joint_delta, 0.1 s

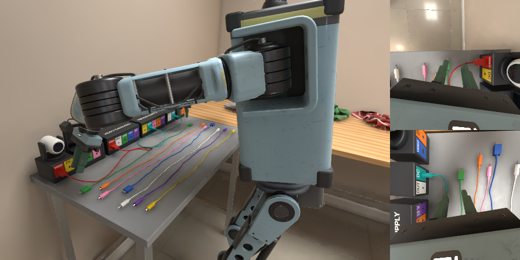R joints 79 50 -91 100 56 -94 138, 451 -359 888, 5 -41 -91, -100 -10 -1, 32. L joints 88 31 -99 78 60 -84 120, 558 276 891, 17 38 -91, 92 -39 1, 32. Torso joints 505. Base. Camera -19 771 1320, 31 -87 -39, -94 -35 4

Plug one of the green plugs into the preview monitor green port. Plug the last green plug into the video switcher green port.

R483537509480513510535500 L485485509483510469583500 B500500500
